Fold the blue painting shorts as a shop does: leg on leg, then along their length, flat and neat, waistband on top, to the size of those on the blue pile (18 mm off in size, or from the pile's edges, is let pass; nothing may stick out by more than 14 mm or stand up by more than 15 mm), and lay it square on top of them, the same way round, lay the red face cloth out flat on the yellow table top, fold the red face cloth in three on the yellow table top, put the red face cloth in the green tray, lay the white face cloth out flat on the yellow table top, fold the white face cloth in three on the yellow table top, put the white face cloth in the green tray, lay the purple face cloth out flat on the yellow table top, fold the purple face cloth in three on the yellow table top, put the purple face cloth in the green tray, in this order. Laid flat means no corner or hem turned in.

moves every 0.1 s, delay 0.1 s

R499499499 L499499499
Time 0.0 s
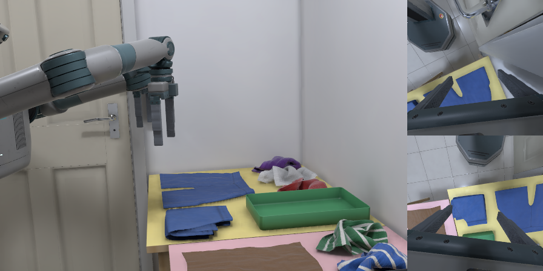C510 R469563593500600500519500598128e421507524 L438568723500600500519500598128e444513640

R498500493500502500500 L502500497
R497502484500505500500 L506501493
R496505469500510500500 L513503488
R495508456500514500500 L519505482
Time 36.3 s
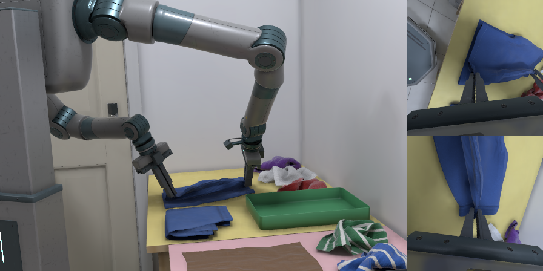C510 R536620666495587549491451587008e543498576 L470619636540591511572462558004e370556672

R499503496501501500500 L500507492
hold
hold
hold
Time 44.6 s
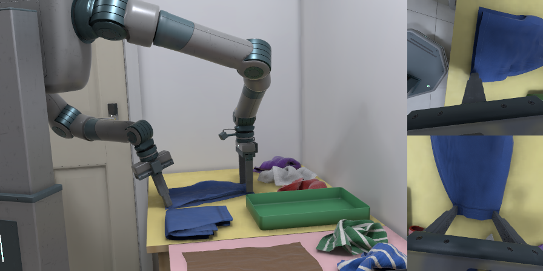C510 R535625673499600500487500599098e538506606 L466625631530595508586470542000e374555670

hold
R499494499 L500495500500500500511
R499483499501500499503 L500485501500500500533
R499469498 L500473504499502502500
R499458496501500499506 L501463509498504503522
R498454490 L506459519497506505500
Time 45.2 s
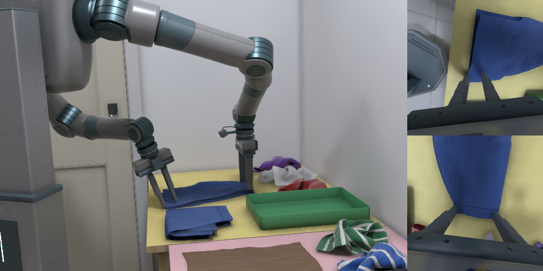C510 R535622673500600500487500599101e539503604 L467621631529595507586470542033e375554672

R499455484500500500504 L510461529497507507522
R499460479 L515465539497508508500
R500464477499500500504 L518469544496509508513
R499467476 L518474546496509507500
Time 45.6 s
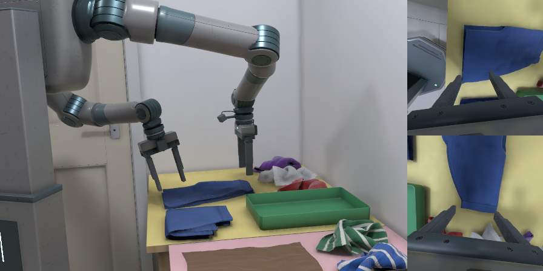C510 R535607669501600501487499599109e543495596 L470608640523597502591478536077e380545679

R499469477 L517478545496509505512
R498472477 L516482545496509504500
R497474478500500500506 L517484546496510503512
R497476477 L517486548495510503500
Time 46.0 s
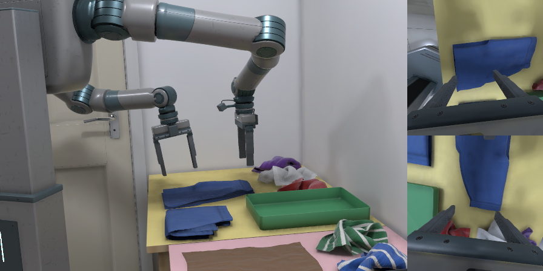C510 R535597661501600500487500599113e545489586 L477601655515599496596487526102e386534686

R497479477 L517489548495509503506
R497484480 L514492542496507502500
R497488485 L511495533498506501500
R497493490 L506497520
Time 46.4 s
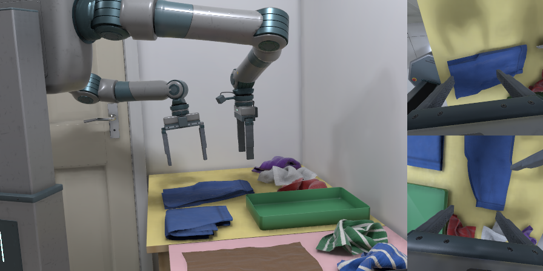C510 R534590654501600501487499599119e546485578 L483597671510599488598492516120e391525688

L502498510500502500500
L500499502
R499498499
hold
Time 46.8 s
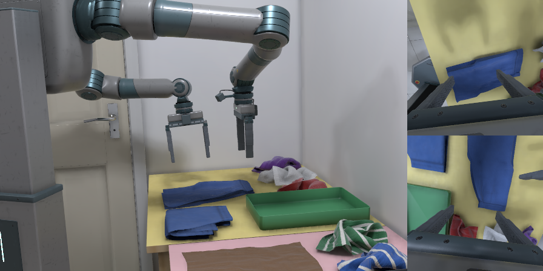C510 R533588652501600501487500599119e546484575 L485597676509599487599493513120e394523688

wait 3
L498499500
L498499501500499500500 B500500499
L498499502 B499501497
L497499503 B499502496
